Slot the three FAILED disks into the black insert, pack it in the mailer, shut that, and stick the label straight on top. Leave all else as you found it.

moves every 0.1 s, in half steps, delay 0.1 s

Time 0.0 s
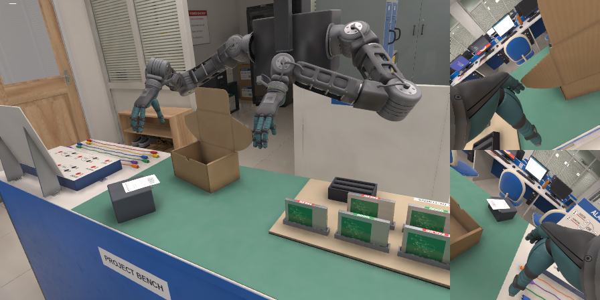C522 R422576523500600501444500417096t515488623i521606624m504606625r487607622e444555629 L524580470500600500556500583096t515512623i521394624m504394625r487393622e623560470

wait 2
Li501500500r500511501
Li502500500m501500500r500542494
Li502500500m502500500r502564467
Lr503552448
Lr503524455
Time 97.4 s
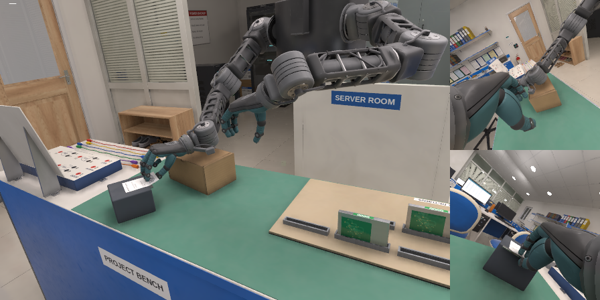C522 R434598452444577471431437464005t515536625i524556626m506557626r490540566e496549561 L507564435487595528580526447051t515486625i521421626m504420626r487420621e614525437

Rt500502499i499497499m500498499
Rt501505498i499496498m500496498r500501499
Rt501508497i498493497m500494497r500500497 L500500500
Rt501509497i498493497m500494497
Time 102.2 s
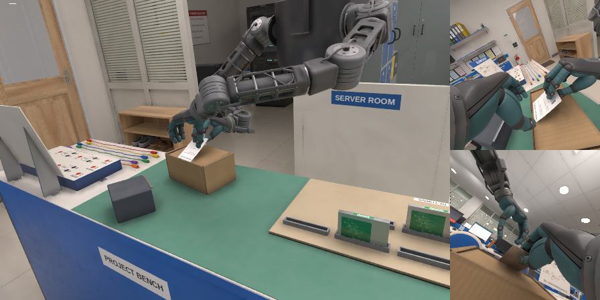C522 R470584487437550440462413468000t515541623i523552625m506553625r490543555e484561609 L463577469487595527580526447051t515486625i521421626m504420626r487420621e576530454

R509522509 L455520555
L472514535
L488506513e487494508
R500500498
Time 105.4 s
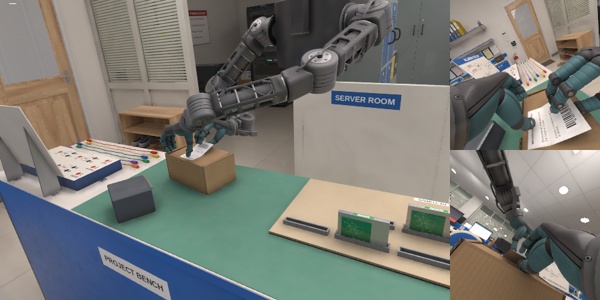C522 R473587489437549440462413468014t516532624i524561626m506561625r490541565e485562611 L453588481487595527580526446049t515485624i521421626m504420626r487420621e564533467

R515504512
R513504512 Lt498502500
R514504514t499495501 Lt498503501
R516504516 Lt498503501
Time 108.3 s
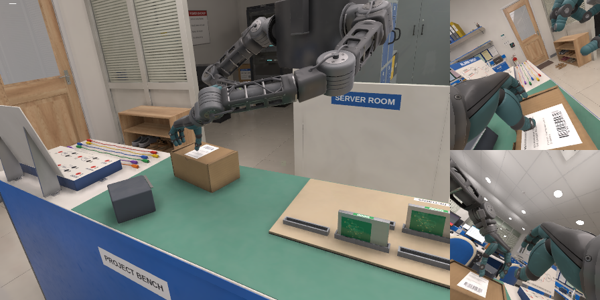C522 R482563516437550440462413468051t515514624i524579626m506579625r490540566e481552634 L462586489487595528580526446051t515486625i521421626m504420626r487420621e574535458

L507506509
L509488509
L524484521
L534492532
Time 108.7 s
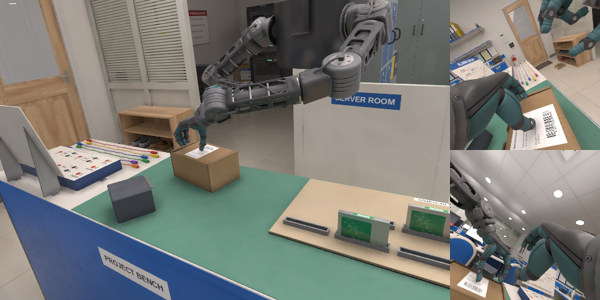C522 R482563516437550440462413468051t515514624i524579626m506579625r490540566e481552634 L464587492487595528580526446051t515486625i521421626m504420626r487420621e576536457

L529510528
L514520516
L501506506
L497488508
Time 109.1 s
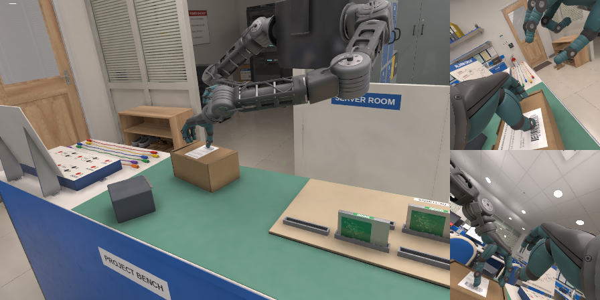C522 R482563516437550440462413468051t515514624i524579626m506579625r490540566e481552634 L469587497487595528580527446051t515486625i521421626m504420626r487420621e581536454

L486486516e485488504
L477494523
L477510519
L488520513
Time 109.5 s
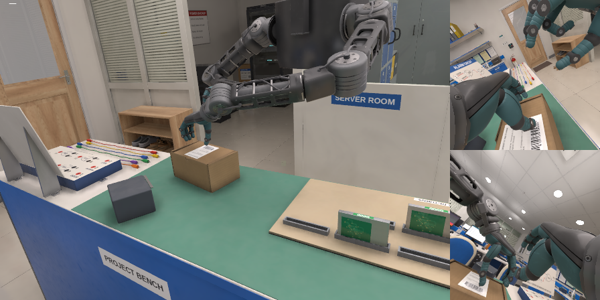C522 R482563516437550440462413468051t515514624i524579626m506579625r490540566e481552634 L467586499487595528580526446051t515486625i521421626m504420626r487420621e578535455

L496508500
L493488493
L478486479
L465494470
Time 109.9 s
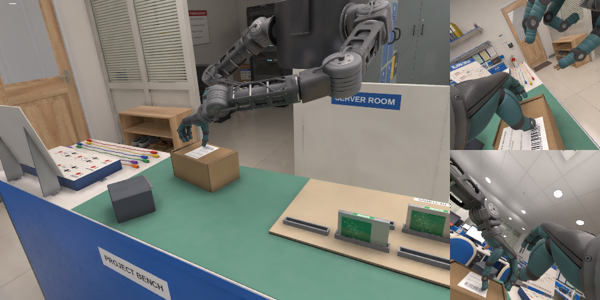C522 R482563516437550440462413468051t515514624i524579626m506579625r490540566e481552634 L465587500488595528580526446050t515486625i521421626m504420626r487420621e576536457

L471512472
L484522486
L493508493
L491488491
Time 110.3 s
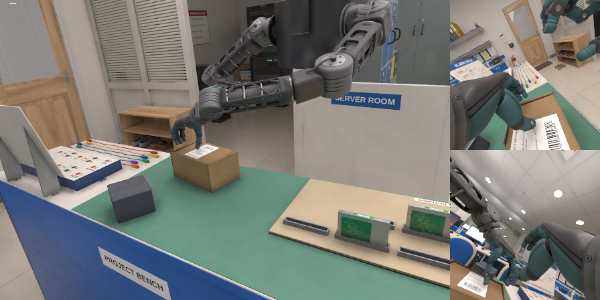C522 R482563516437550440462413468051t515514624i524579626m506579625r490540566e481552634 L460588496487595528580527446050t515486625i521421626m504420626r487420621e572536461

L476486479
L466494468
L471512472
L486520484
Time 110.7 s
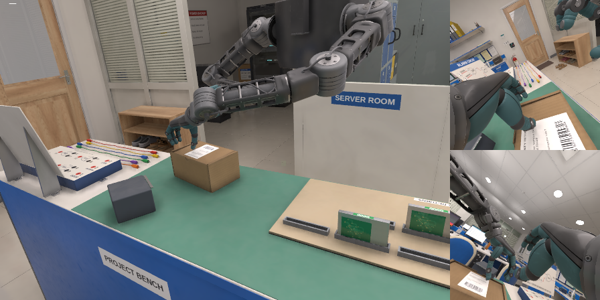C522 R482563516437550440462413468051t515514624i524579626m506579625r490540566e481552634 L456586491487595528580527446050t515486625i521421626m504420626r487420621e568535464

L501508492
L510488487e512490481
L528484467e533492462
L544492451e546498453
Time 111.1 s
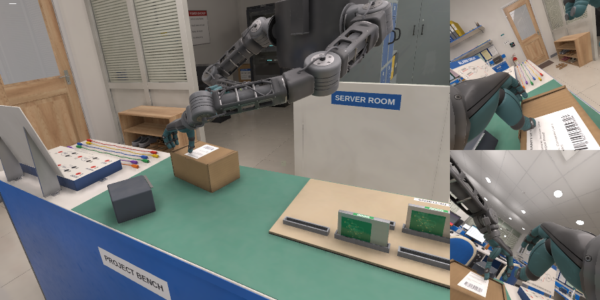C522 R482563516437550440462413468051t515514624i524579626m506579625r490540566e481552634 L455587489487595528580526446050t515486625i521421626m504420626r487420621e566535466

L541512459
L525522481
L508506499
R498500502 L507486507
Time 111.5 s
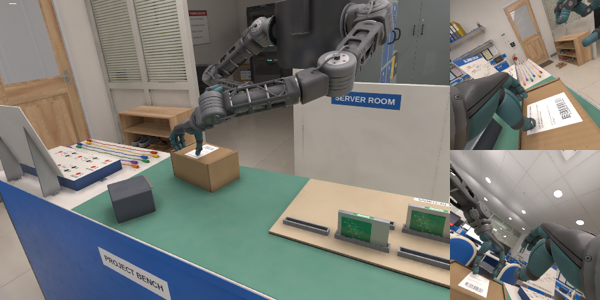C522 R482563516437550440462413468051t515514624i524579626m506579625r490540566e481552634 L462588481487595528580527446050t515486625i521421626m504420626r487420621e573535459

L522484521
L535492530
L531512528
L516520516
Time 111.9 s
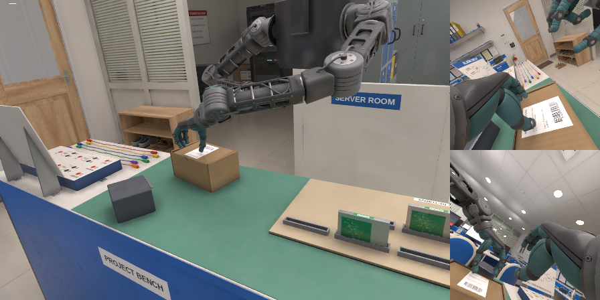C522 R482563516437550440462413468051t515514624i524579626m506579625r490540566e481552634 L465586485487595528580526446050t515486625i521421626m504420626r487420621e578535455

L507506509
L509488509
L523484523
L534492532e533490476
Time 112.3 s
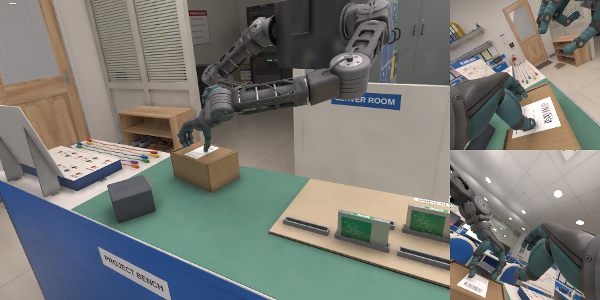C522 R482563516437550440462413468051t515514624i524579626m506579625r490540566e481552634 L468587488487595528580526446050t515486625i521421626m504420626r487420621e581536454

L529510528
L514520514
L503504504
L504478500
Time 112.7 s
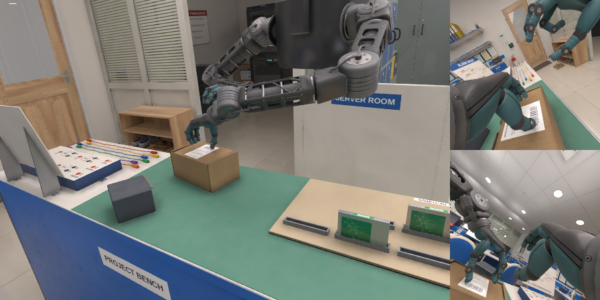C522 R482563516437550440462413468051t515514624i524579626m506579625r490540566e481552634 L473587492487595528580527446051t515486625i521421626m504420626r487420621e585536451

L510458483
L517448462
L524446438
L531448427
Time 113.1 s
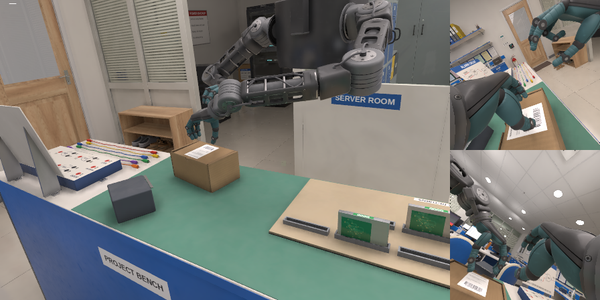C522 R482563516437550440462413468051t515514624i524579626m506579625r490540566e481552634 L475581489487595528580527446050t515486625i521421626m504420626r487420621e587533448

L536450422e540474473
L536450422e539472475
L536450420e535474478
L533454425e530482484
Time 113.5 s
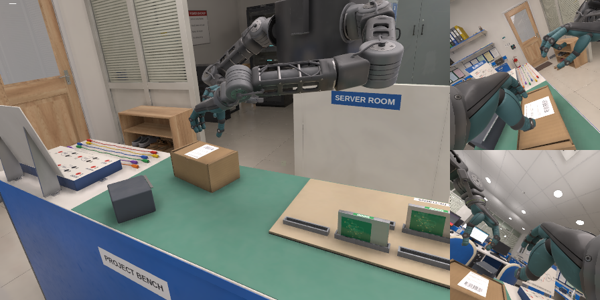C522 R482563516437550440462413468051t515514624i524579626m506579625r490540566e481552634 L482570474487595528580527446050t515486625i521421626m504420626r487420621e595528443

L522470452e517488490
L508488481e506496497
Le500498500
hold
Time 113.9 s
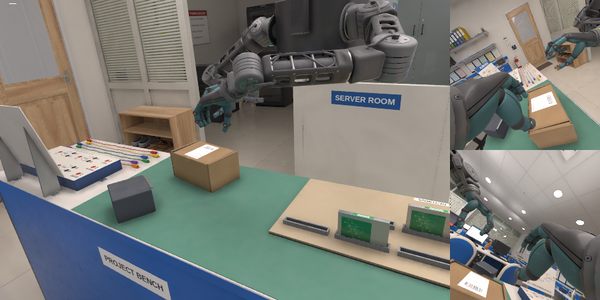C522 R482563516437550440462413468051t515514624i524579626m506579625r490540566e481552634 L487564464487595528580527446050t515486625i521421626m504420626r487420621e599526441

hold
hold
hold
hold
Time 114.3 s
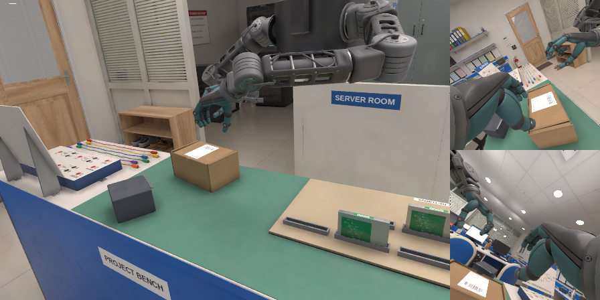C522 R482563516437550440462413468051t515514624i524579626m506579625r490540566e481552634 L487564464487595528580527446050t515486625i521421626m504420626r487420621e599526441

hold
hold
hold
hold
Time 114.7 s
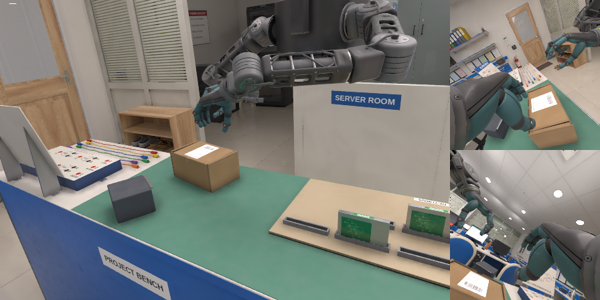C522 R482563516437550440462413468051t515514624i524579626m506579625r490540566e481552634 L486564464487595528580527446050t515486625i521421626m504420626r487420621e599526441

done
